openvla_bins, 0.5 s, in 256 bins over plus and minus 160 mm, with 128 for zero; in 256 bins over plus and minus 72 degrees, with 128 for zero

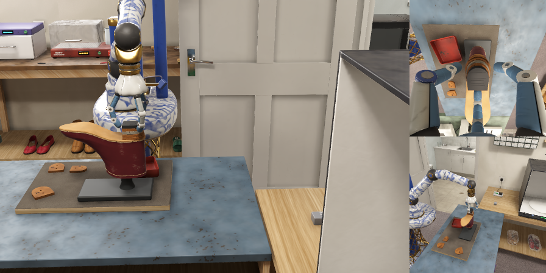R -209 -40 1372, 0 93 37, -46 33 -82, 67, tips 0 -42 147, 36 21 147, -36 21 147. Base. Camera 721, 0 -93 -37

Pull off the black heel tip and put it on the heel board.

128 128 128 128 128 128 68 128 143 128 114 121 128 131 126 128 128 128 128
